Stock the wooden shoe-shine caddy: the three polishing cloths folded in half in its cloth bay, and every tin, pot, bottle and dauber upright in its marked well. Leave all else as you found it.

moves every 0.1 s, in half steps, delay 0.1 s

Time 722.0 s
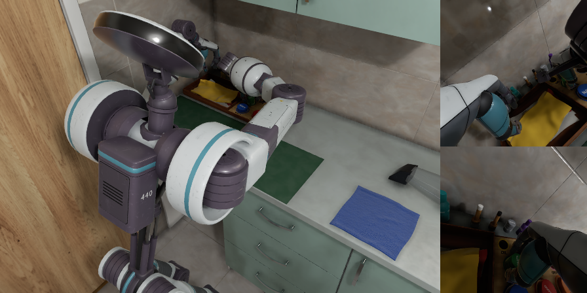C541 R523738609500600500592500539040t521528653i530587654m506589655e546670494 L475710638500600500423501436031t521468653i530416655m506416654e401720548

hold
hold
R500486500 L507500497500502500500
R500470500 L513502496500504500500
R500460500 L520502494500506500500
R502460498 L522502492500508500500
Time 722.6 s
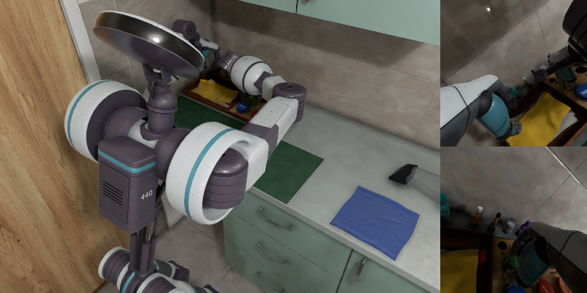C541 R523735609500600500592500539040t521528653i530588654m506588655e547668494 L477710638500600501423501437031t521468653i530416655m506416654e402720548

R505466493 L526502491500510500500
R513472486498498500500e523492488 L530502492500512500500
R528476469500494500500 L534502490500512500500
R544478449500490500500 L539502489500514500500
R562480432500488502500 L541502486500516500500
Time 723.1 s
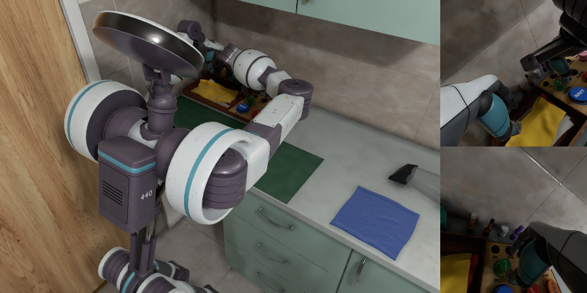C541 R527726604501600501591499541040t521528653i530588654m506588655e558664488 L485711635500600500416500446031t521468653i530416655m506416654e407719549

R568484423498488502500 L544504484502516500500t500501500i500499500m500499500
R567490425498488502500 L543504486502514500500
R562492430498488502500e577500427 L543504488500514500500
R557494436498490502500 L540504491500516500500
R555496437498490502500 L543506490500516500500
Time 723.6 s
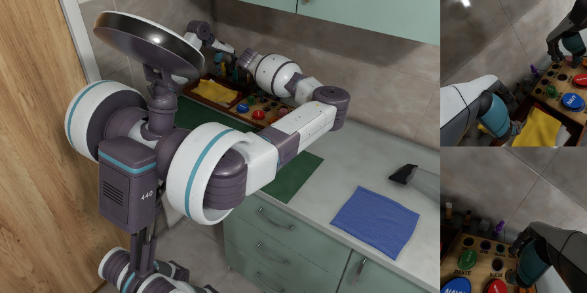C541 R542722587501600501586499550040t521528653i530588654m506588655e577662472 L496712632500600501410500457033t521468653i530416655m506415654e412718549

R556496440500490500500 L545504488500516500500
R557496438500490500500 L543502488500516500500
R557496438498490502500 L543504488502514500500
R556496440498490502500 L543504488502514500500t500501500i500499500
R556496440500490502500 L543502490500516500500
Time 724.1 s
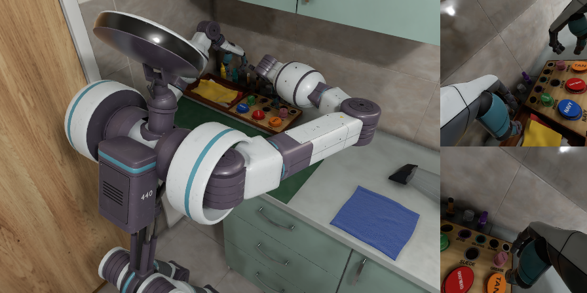C541 R557721570501600500581499559040t521528653i530588654m506588655e593661453 L507713628499600502404500471033t521468653i530416655m506415654e419716550

R554496439500490502500 L543502490500516500500
R556498440498490500500 L545504488502514500500
R556498440498490500500 L545504488502514500500t500501500m500499500
R556498440500490502500 L545504490502514500500
R556498440500490502500 L545504490502516498500
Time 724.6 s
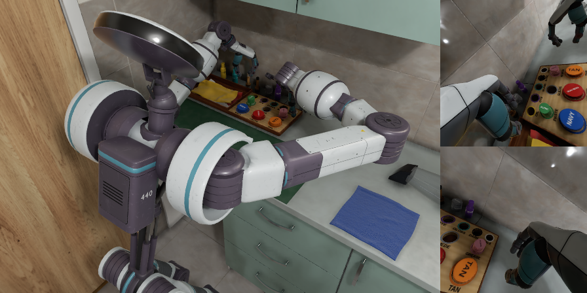C541 R574720551501600500574500567040t521528653i530588654m506588655e605659426 L520714625499600503401499486034t521469653i530415655m506415654e429712551

R556500440500490500500 L545502488502516498500
R556500440500490500500 L543504490502514500500
R556500440500490502500 L542504492502514500500
R558500440500490502500 L544502492502516498500
R558502440500490500500 L544504492502516498500
